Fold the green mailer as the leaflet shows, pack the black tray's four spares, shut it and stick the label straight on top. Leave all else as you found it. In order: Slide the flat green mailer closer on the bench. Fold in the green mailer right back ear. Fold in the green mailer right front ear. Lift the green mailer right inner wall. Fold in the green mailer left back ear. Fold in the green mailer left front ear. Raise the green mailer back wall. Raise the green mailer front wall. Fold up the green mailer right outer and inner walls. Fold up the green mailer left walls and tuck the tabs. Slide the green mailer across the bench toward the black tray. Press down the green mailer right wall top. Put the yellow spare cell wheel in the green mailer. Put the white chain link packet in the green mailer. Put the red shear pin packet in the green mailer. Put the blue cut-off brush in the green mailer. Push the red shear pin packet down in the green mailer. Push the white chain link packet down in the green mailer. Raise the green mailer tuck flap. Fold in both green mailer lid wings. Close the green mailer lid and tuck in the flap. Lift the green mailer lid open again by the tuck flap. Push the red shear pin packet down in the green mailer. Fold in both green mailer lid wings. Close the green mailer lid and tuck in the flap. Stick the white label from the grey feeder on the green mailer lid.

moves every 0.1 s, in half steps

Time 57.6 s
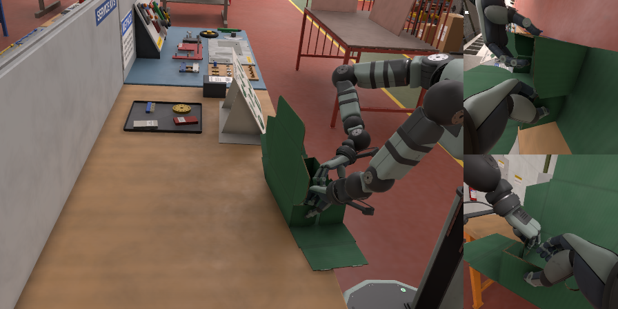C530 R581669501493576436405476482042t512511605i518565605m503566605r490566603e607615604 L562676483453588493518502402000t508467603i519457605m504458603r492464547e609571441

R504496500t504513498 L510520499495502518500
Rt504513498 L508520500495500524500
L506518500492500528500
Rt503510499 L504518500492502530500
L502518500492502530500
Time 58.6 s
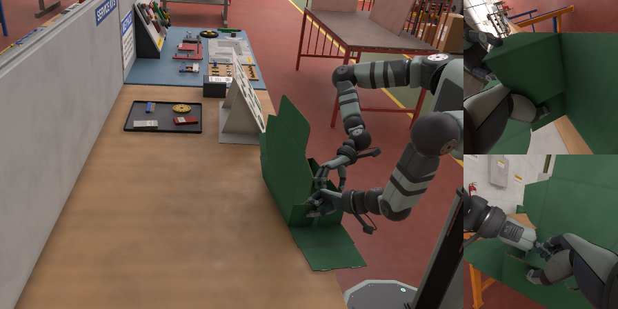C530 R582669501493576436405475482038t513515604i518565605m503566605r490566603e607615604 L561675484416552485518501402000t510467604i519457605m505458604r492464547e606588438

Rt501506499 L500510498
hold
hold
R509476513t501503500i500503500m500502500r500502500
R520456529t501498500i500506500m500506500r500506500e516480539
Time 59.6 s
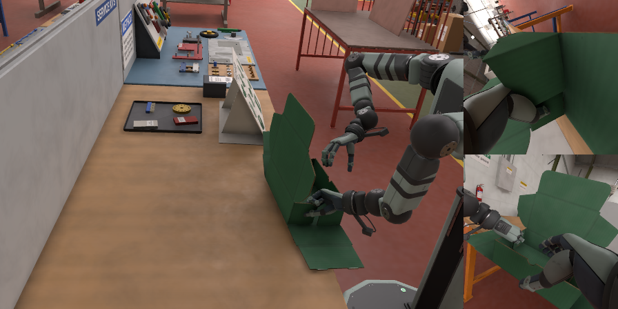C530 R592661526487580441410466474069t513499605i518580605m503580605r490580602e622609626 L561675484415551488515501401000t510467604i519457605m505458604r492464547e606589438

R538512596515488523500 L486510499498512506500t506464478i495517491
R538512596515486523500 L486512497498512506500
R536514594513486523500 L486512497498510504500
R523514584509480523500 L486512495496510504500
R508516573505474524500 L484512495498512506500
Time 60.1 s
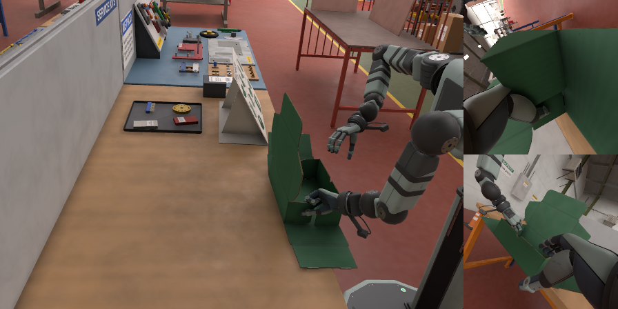C530 R600664550479582447422453458070t513498605i518581605m503581605r489581602e652603643 L559675485414551495507501400000t510467604i521458605m505458604r492464547e606588439

R496516560501472522500 L484512495498512506500i495516491m498515489
R491516552499470520500 L486514495498510506500
R487514547499468520500 L490514495498506506500
R485514547499468520500 Lt509463477i496517490m498514490
R485514545497468520500 L494512496
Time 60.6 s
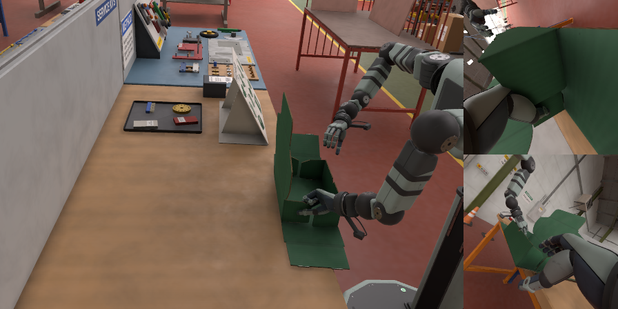C530 R598668565479578441448439439070t513498605i518581605m503581605r489581602e659601644 L557675485414551500501501400000t509467604i519458604m505457604r492464547e606587439

R485514545497468522500
R485514545497468522500
R487514545499468520500
R487514545499468520500
R485514545497468520500e461524486
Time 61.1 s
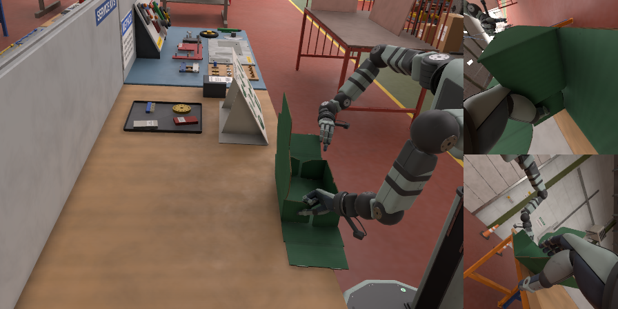C530 R594672580484571432486430430070t513498605i518581605m503581605r489581602e650603642 L557675485414551500501501400000t510467604i519459604m506457604r492464547e606587439

R483514545497468520500
R479514545499468520500
R458510534499474518500
R435508520499480512500
R414506505502490506500
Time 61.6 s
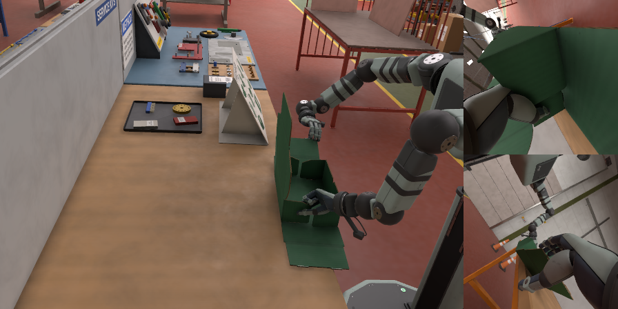C530 R582675589491568427514428432071t513498605i518581605m503581605r490581602e638616634 L557675485414551500501501400000t510467604i519458604m506457604r492464547e606587439

R402502492
R411500489
R428498490
R460498494
hold
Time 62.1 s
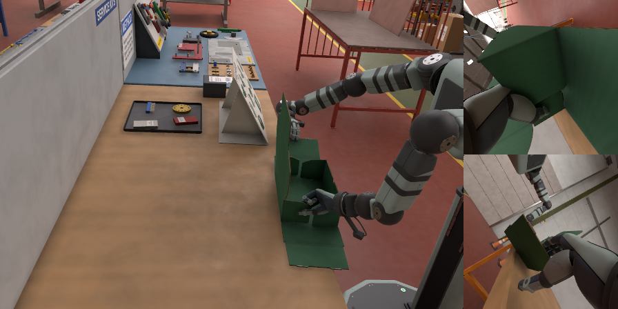C530 R564675587491568427514428431071t513498605i518581605m503581605r490581602e623626619 L557675485414551500501501400000t510467604i519459604m506457604r492464547e606587439

R500498500500500500500
hold
hold
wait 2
R500500496
R498500494
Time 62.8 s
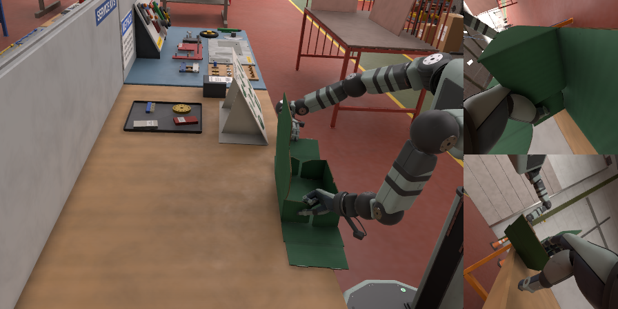C530 R564675587491568427514428432071t513498605i518581605m503581605r490581602e623626619 L557675485414551500501501400000t510467604i519459604m506457604r492464547e606587439

hold
R500498496
hold
hold
R508478500
R520460503
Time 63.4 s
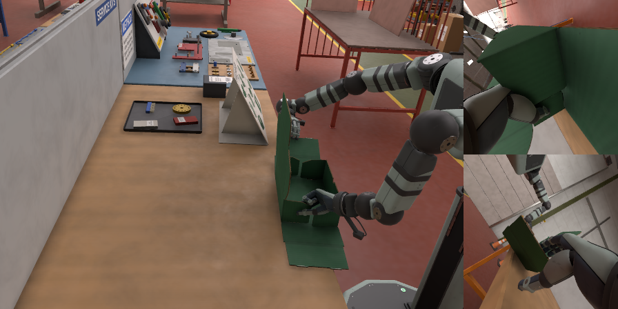C530 R564674587491568427514428432071t513498605i518581605m503581605r490581602e624625621 L557675485414551500501501400000t510467604i519459604m506457604r492464547e606587439

R546462503
R570472498
R586484497
R593494494
R581498493
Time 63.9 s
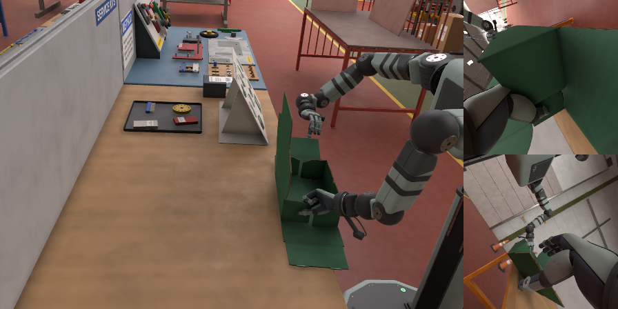C530 R585667587490568427514429431071t513498605i518581605m503581605r490581602e637610636 L557675485414551500501501400000t510467604i519459604m506457604r492464547e606587439

R562498494
R534500494
R512500497
hold
R500500498500500500500
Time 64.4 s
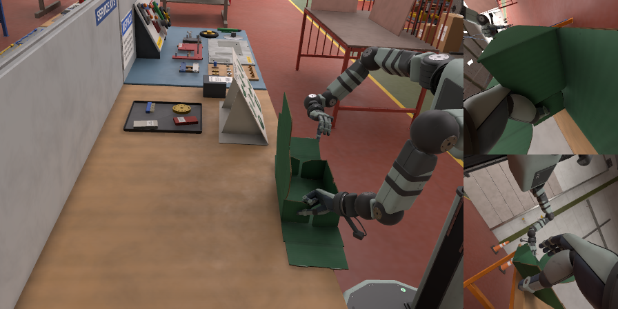C530 R591667587491568427514429431071t513498605i518581605m503581605r490581602e641606639 L557675485414551500501501400000t510467604i519459604m506457604r492464547e606587439

hold
hold
R510512501510504499500e508478506
R520524505522510499500e513452511
R528530508528512500500
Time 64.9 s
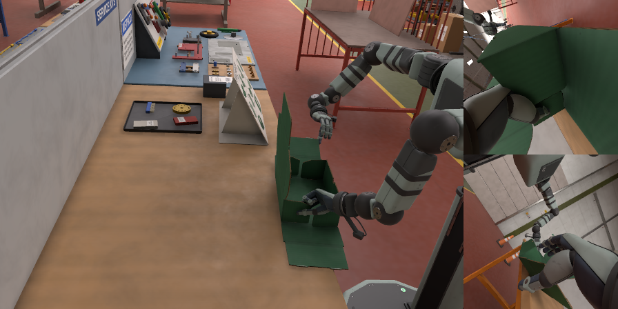C530 R593670588488574433511434425071t513498605i518581605m503581605r490581602e643601640 L557675485414551500501501400000t510467604i519459604m506457604r492464547e606587439

R529536510532512500500
R515534511530512500500
R496528508526510500500 Lt508463477i496516492
R466518504516506499500
R438504500
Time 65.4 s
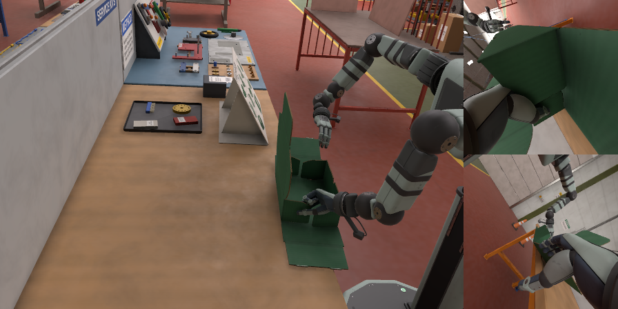C530 R592679592483587455503454411071t513498605i518581605m503581605r490581602e642593640 L557675485414551500501501400000t510467604i519458605m506457604r492464547e606587439

R428500498
R428500496
R434498496
R444498497502500500500
R466498498
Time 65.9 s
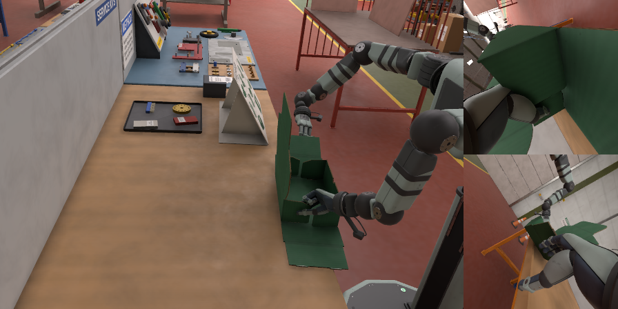C530 R575679592483587455504454411071t513498605i518581605m503581605r490581602e630599634 L557675485414551500501501400000t510467604i519458605m506457604r492464547e606587439

hold
hold
hold
L498512496498502502500i496517491
L498512496498502496500
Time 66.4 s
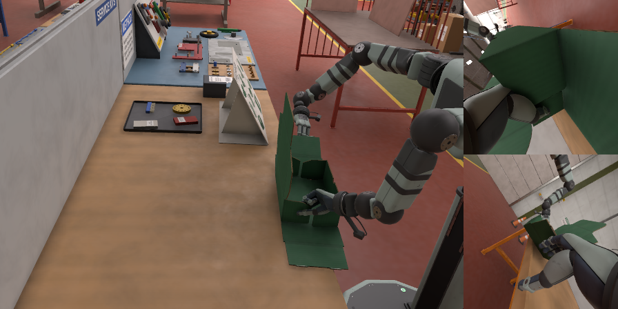C530 R573679592483588455504455411071t513498605i518581605m503581605r490581602e630600633 L557675485415553500500500400000t510467604i519458605m506457604r492464547e606586439

hold
hold
hold
R499484484492498500500
R498468470484498501500
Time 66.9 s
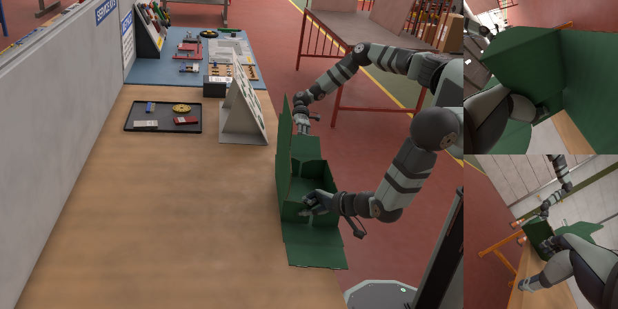C530 R573677589483585451504451413071t513498605i518581605m503581605r490581602e630600633 L557675485416554500500500400000t510467604i519458605m506457604r492464547e606585439

R496460464480498503500
R496458460478496503500
R496458460478496501500
R494458460478496501500
R495456458478496501500
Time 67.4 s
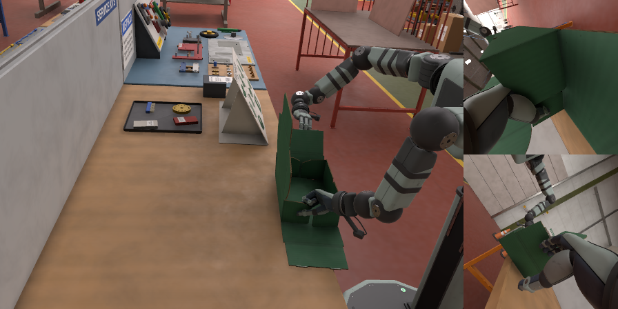C530 R571665578484573434508434425070t513498605i518581605m503581605r490581602e631604633 L557675485416554500500500400000t510467604i519458605m506457604r492464547e606585439

R495458456482496501500
R493462444488498499500
R490464431494500496500
R488470427498500494500
R488480429500500494500e477492485
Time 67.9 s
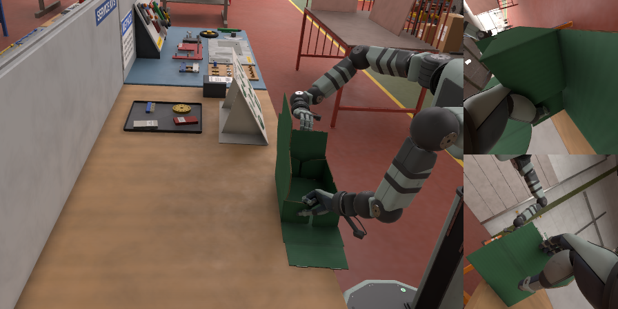C530 R568656561487568428506428431070t513498605i518580605m503581605r490581602e627603631 L557675485416554500500500400000t510467604i519458605m506457604r492464547e606585439

R490490431500500494500e479504483
R494500436498500496500e475510478
R498514438496500498500
R497524442
R499532452
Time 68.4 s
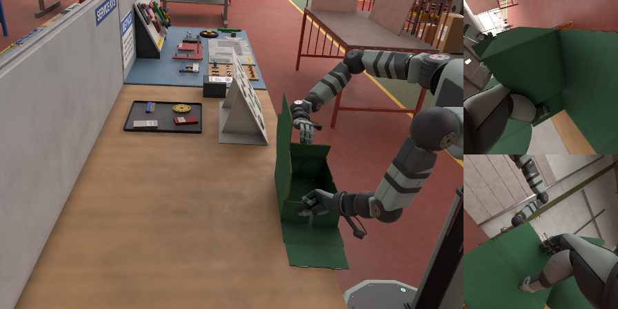C530 R567659545489567426504426433070t513498605i518581605m503581605r490581602e620606625 L557675485416554500500500400000t510467604i519458605m506457604r492464547e606585439

R500534462502500500500
R501524478
R500510492
Rm501498500
hold
R500504496506500498500i500498500r500498500
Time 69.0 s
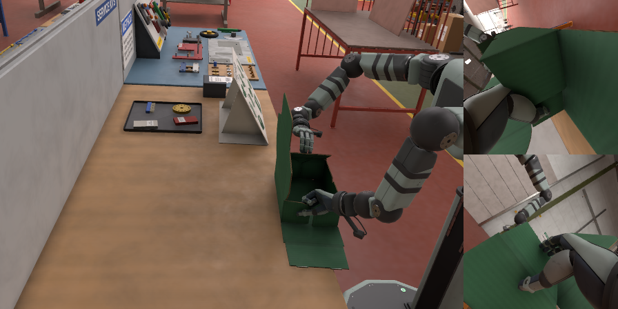C530 R567663541489567427505427432072t513498605i518582605m503582605r490581602e618609622 L557675485416554500500500400000t510467604i519458605m506457604r492464547e606585439

R503512486534504498500i500495500m500495500r500495500
R505522478564506498500i500494500r500495500
R505526482570506498500i500494500m500495500r500495500
R504524492550504499500i500494500m500495500r500495500
R502518500530502502500i500493500m500495500r500495500
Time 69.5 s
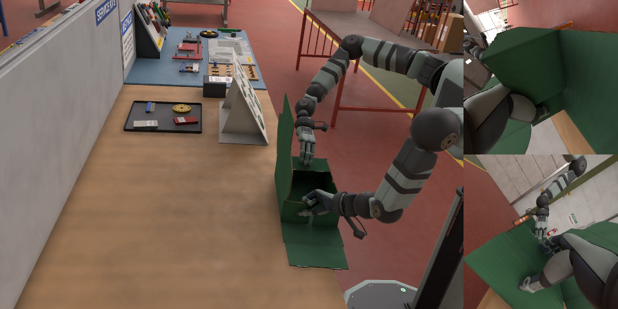C530 R567668539488592463500463407067t513498604i518577605m503577605r490575602e612590617 L557675484416554500500501400000t510467604i519458605m506457604r492464547e606585439

R502516502520502503500i500493500m500495500r500495500
R500514502518502503500i500493500m500495500r500495500
R500512502516502501500t500504500i500497500m500499500r500498500e493496490
R500510502512502501500t500508501i500495501m500499500e496496494
R502510504510502503500t500508501i500494501m500498500r500499500
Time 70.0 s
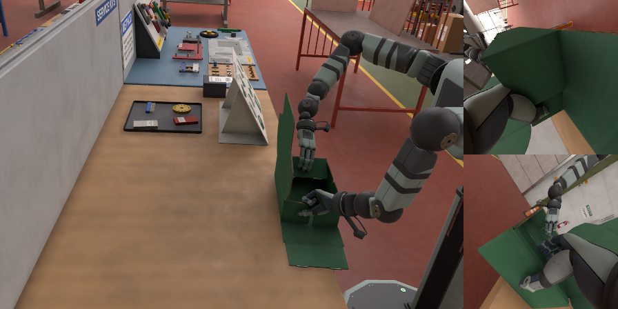C530 R567672540486597479499478402060t513501605i518574605m503574605r490569602e611586614 L557675484416554500501500400000t510467604i519458605m506457604r492464547e606585439

R500510502508502502500t500506500r500498500
R500510502508502502500i500494500 Li496518490m498514491
R500508504508500502500t500503500i500494500m500498500
R500508504508500502500t500503500i500493500m500497500r500497500
R500508504508502500500t500503500m500497500r500497500
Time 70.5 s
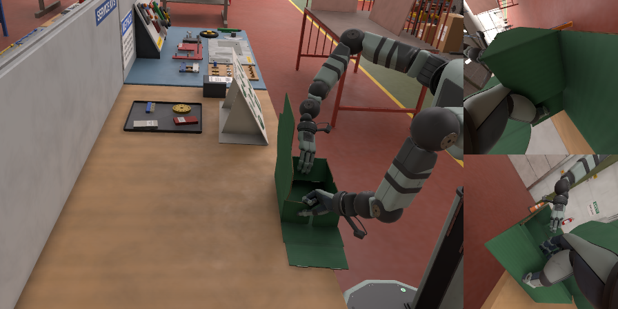C530 R567674541483597485499485401051t513508605i518571606m504571605r490567602e610584613 L557675484416554500501500400000t510467604i519458605m505457604r492464547e606585439

R502506502508502500500t500503500i499493500m500497500r500497500
R502506502508502502500t500503499i499493499m500497499r500497500
R500506504506500502500t500504499i500492499m500496499r500496500
R500506504504500502500t500504499i500492499m500496500r500496500
R500506506504502502500t500504500i500492500m500496501r500496500
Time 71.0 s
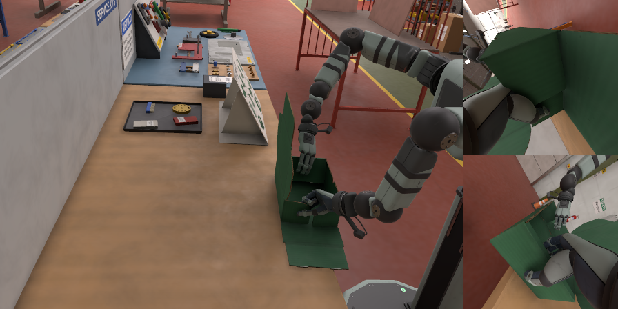C530 R567676543482598492498491400039t513513604i518566605m504565604r490562602e609583611 L557675484416554500501500400000t510467604i519458605m505457604r492464547e606585439

R502506506504502504500t500504500i500492500m500496501r500496500
R502504506504500504500t500504500i500492499m500496500r500499500
R500504506502500504500t500504500i499492499m500496500r500499500
R498504504494500506500t500505499i499492499m500496499r500499500
R498502504484496507500t500506499i499491499m500496499
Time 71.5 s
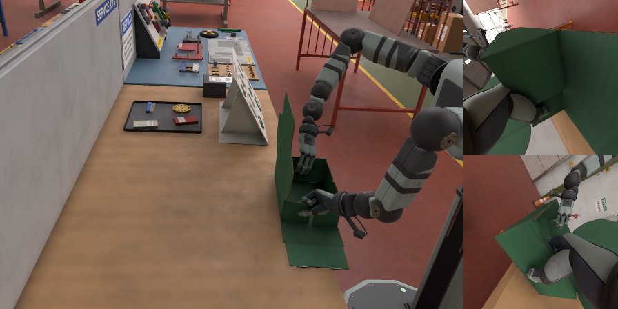C530 R567677544478597492498492400028t513519604i518559605m504560605r490559602e609584612 L557675484416554500501500400000t510467604i519458605m505457604r492464547e606585439

R498500506476494505500t500506499i500491499m500496500r500499500
R497500510472494502500t500506499i500491498m500496500r500498500
R497496512474494502500t500507499i500490498m500495500
R499494510482496503500t500508499i500490498m500495499
R500492508494500502500t500508498i499489497m500494498r500498500
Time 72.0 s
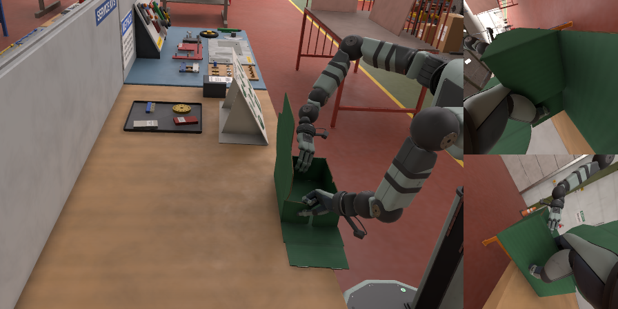C530 R567678545476593471503471404014t513527603i518554605m504555605r490557602e613591618 L557675484416554500501500400000t510467604i519458605m505457604r492464547e606585439

R500490504506502500500t501508498i499488497m500494498
R500492502512502499500t501508497i499488496m500494498r500498499
R502494502514504499500t501509497i500487496m500493498r500498499
R500496502t501511496i500487495
Rt501512496i499486495m500493498
